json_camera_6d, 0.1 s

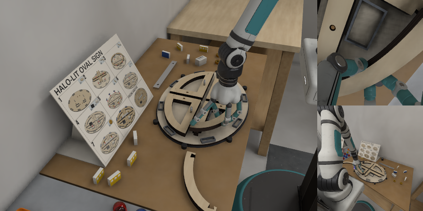R 225 43 1143, 0 79 61, 66 46 -60, 30, tips 0 -19 147, 113 -36 129, 14 20 147, -15 20 147, -113 -36 129. Base. Camera 786, -1 -80 -60
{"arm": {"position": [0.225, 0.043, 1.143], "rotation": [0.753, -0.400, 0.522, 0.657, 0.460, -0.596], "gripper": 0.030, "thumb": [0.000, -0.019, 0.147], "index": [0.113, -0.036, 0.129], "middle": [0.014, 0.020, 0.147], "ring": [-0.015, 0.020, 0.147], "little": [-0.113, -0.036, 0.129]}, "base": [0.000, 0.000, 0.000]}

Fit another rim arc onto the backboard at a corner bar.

{"arm": {"position": [0.225, 0.047, 1.145], "rotation": [0.753, -0.395, 0.526, 0.657, 0.462, -0.595], "gripper": 0.015, "thumb": [0.000, -0.008, 0.142], "index": [0.113, -0.036, 0.129], "middle": [0.011, 0.012, 0.143], "ring": [-0.012, 0.011, 0.144], "little": [-0.113, -0.036, 0.129]}, "base": [0.000, 0.000, 0.000]}
